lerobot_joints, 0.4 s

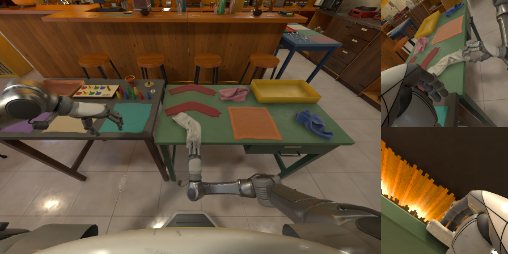R joints 28 17 -93 68 -86 -101 127, 511 -9 784, 99 0 -12, 12 0 99, 50, tips 13 19 134, 25 84 135, 7 85 135, -11 83 132. L joints 8 87 -5 135 99 -58 -15, 461 343 1000, 0 0 -100, -50 87 0, 69, tips 12 -8 134, 25 -94 135, 7 -93 135, -11 -94 131. Torso joints 721. Base. Head 0 50. Camera 131 2 1415, 64 0 -77, 0 -100 0
{"right_j1.pos": 28.1, "right_j2.pos": 16.8, "right_j3.pos": -92.6, "right_j4.pos": 67.8, "right_j5.pos": -86.5, "right_j6.pos": -100.7, "right_j7.pos": 127.4, "right_grip.pos": 48, "right_thumb_x.pos": 13.3, "right_thumb_y.pos": 18.5, "right_thumb_z.pos": 133.9, "right_index_x.pos": 25.1, "right_index_y.pos": 84.2, "right_index_z.pos": 135.5, "right_middle_x.pos": 6.7, "right_middle_y.pos": 84.8, "right_middle_z.pos": 135.3, "right_ring_x.pos": -11.4, "right_ring_y.pos": 82.8, "right_ring_z.pos": 131.6, "left_j1.pos": 8.1, "left_j2.pos": 86.8, "left_j3.pos": -4.6, "left_j4.pos": 134.5, "left_j5.pos": 98.8, "left_j6.pos": -58.3, "left_j7.pos": -15.3, "left_grip.pos": 67, "left_thumb_x.pos": 11.6, "left_thumb_y.pos": -8.1, "left_thumb_z.pos": 134.1, "left_index_x.pos": 25.0, "left_index_y.pos": -93.7, "left_index_z.pos": 135.5, "left_middle_x.pos": 6.6, "left_middle_y.pos": -93.4, "left_middle_z.pos": 135.4, "left_ring_x.pos": -11.5, "left_ring_y.pos": -94.2, "left_ring_z.pos": 131.4, "t1.pos": 720.9, "forward.pos": 0.0, "left.pos": 0.0, "turn_left.pos": 0.0, "pan.pos": -0.1, "tilt.pos": 49.9}

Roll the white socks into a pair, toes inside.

{"right_j1.pos": 27.4, "right_j2.pos": 16.7, "right_j3.pos": -90.6, "right_j4.pos": 67.2, "right_j5.pos": -89.4, "right_j6.pos": -100.2, "right_j7.pos": 127.5, "right_grip.pos": 36, "right_thumb_x.pos": 14.5, "right_thumb_y.pos": 23.7, "right_thumb_z.pos": 134.0, "right_index_x.pos": 25.1, "right_index_y.pos": 76.1, "right_index_z.pos": 135.5, "right_middle_x.pos": 6.7, "right_middle_y.pos": 76.6, "right_middle_z.pos": 135.3, "right_ring_x.pos": -11.4, "right_ring_y.pos": 74.7, "right_ring_z.pos": 131.1, "left_j1.pos": 8.1, "left_j2.pos": 86.8, "left_j3.pos": -4.6, "left_j4.pos": 134.5, "left_j5.pos": 98.8, "left_j6.pos": -58.4, "left_j7.pos": -15.3, "left_grip.pos": 67, "left_thumb_x.pos": 11.4, "left_thumb_y.pos": -7.7, "left_thumb_z.pos": 134.0, "left_index_x.pos": 25.0, "left_index_y.pos": -94.1, "left_index_z.pos": 135.5, "left_middle_x.pos": 6.5, "left_middle_y.pos": -93.3, "left_middle_z.pos": 135.5, "left_ring_x.pos": -11.4, "left_ring_y.pos": -94.7, "left_ring_z.pos": 131.3, "t1.pos": 720.8, "forward.pos": -0.1, "left.pos": 0.0, "turn_left.pos": 0.0, "pan.pos": -0.1, "tilt.pos": 49.9}
